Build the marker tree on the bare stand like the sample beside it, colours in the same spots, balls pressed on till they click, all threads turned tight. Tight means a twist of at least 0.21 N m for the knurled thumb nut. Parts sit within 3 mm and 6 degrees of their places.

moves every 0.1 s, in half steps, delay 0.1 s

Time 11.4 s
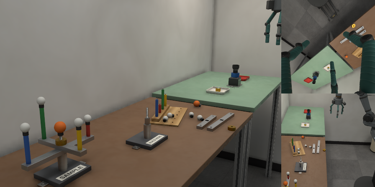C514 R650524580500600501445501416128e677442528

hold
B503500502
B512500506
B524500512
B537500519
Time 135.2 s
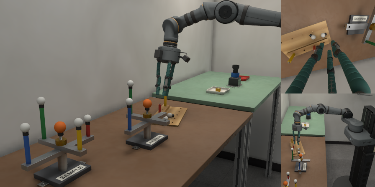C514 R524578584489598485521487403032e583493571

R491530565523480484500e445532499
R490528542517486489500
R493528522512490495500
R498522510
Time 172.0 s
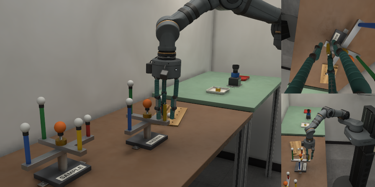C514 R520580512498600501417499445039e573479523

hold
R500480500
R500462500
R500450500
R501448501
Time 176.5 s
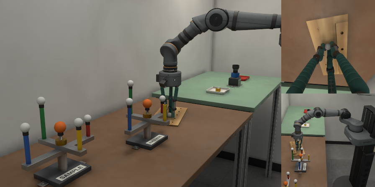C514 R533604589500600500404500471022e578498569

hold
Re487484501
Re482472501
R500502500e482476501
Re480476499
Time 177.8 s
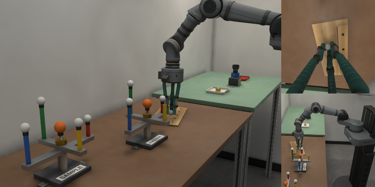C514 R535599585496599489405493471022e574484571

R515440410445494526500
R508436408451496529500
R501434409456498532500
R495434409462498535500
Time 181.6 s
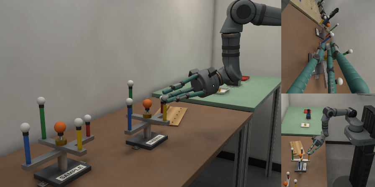C514 R522565513412520456482402491022e593492544

R499510501
R500512500
R503516500
R503522500
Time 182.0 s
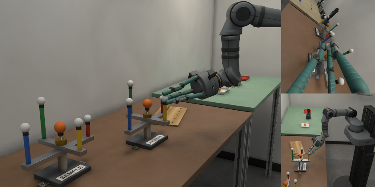C514 R522566513412518456484402492022e593494545

R501526499
R501528499
hold
hold
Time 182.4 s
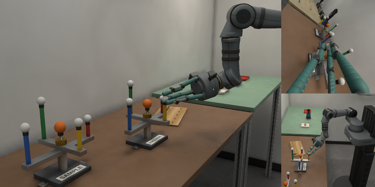C514 R522566513412516456485401493022e592495545

R496504501500500500500
hold
hold
R497504500
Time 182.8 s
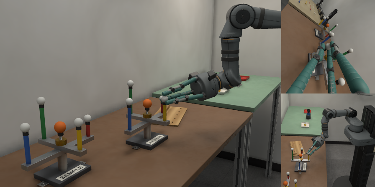C514 R522566513412516456485401493022e593495545

hold
hold
hold
R497504500500500500521
R497502500
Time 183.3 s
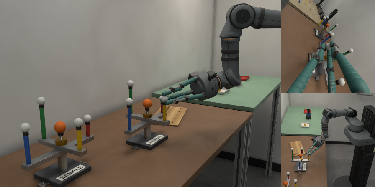C514 R522566513412516456485401493023e593495545

hold
R500498500
hold
hold
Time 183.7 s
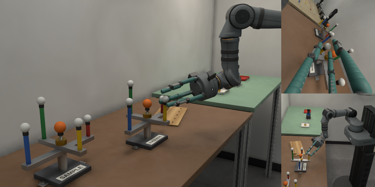C514 R521566513412516456485401493044e592495545

hold
hold
R510486505
R517474509
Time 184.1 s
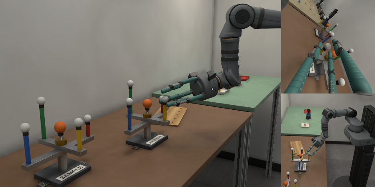C514 R521566513412516456485401493044e592495545

R522466509
R524460511
R525448512500500500500
R525440512
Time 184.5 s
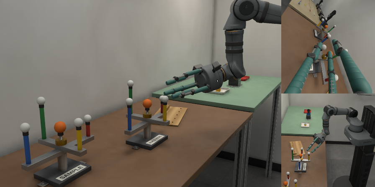C514 R526558516412517456485401493044e597488547

R524442511
R519452509
R515464508e512466510
R512474508e505474512
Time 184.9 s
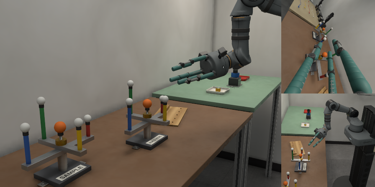C514 R531546518412517456485401492044e603476548

R506488503
hold
hold
R500500500
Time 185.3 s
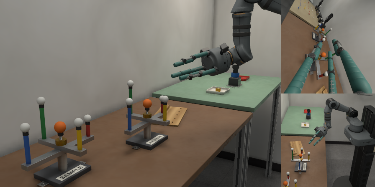C514 R533544519412517456485401493044e604472550

hold
hold
hold
hold
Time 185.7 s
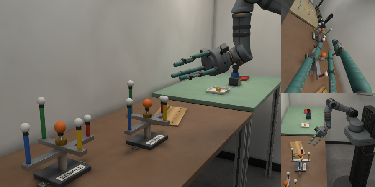C514 R533543519412517456485401493044e604473550

hold
hold
hold
hold
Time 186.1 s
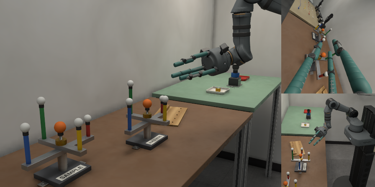C514 R533543519412516456485401493044e604473550

done
